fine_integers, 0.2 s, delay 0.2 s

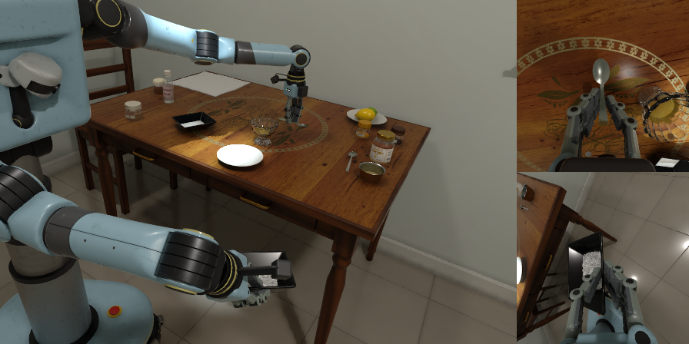R 634 60 50, 10 65 -75, 52 -68 -52, 4. L 327 790 64, 1 -1 -100, -22 -97 0, 11. Camera 843 -345 559, -42 75 -50, 85 52 7
63447,6007,5017,-23765,-6234,-3727,378,32713,79011,6388,31167,-3543,211,1120

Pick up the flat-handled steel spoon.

63403,5982,9260,-23748,-6232,-3722,0,32715,79011,10535,31168,-3541,209,915
